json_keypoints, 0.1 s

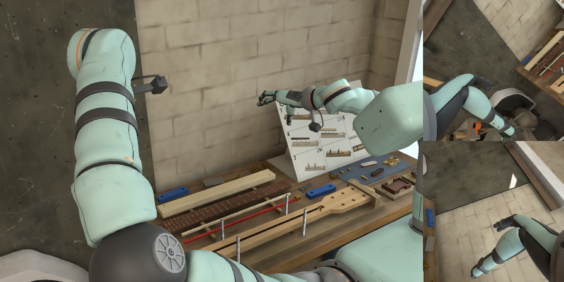R 602 -115 337, 65 -4 -76, 65 55 52, 81, tips 13 -10 103, 18 89 104, 3 90 105. L 397 397 466, 0 0 -100, -100 0 0, 81, tips 13 10 103, 18 -89 104, 3 -90 105. Base. Camera -228 528 775, 79 -42 -45, -48 -88 -4
{"right": {"points": [524.3, -110.0, 428.7, 569.5, -142.9, 311.2, 634.7, -87.2, 363.7], "thumb": [12.7, -10.4, 103.3], "index": [17.8, 89.0, 104.3], "middle": [3.4, 89.7, 105.3]}, "left": {"points": [396.8, 396.5, 586.1, 346.6, 396.7, 466.0, 447.2, 396.6, 466.2], "thumb": [12.7, 10.3, 103.3], "index": [17.8, -89.0, 104.3], "middle": [3.5, -89.5, 105.2]}, "base": [0.0, 0.0, 0.000]}

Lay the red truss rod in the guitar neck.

{"right": {"points": [534.8, -146.8, 387.6, 532.7, -167.5, 259.2, 622.3, -135.5, 292.0], "thumb": [12.6, -10.3, 103.3], "middle": [3.4, 89.6, 105.3]}, "left": {"points": [396.9, 396.9, 586.0, 346.7, 396.9, 465.9, 447.3, 396.8, 466.0]}}
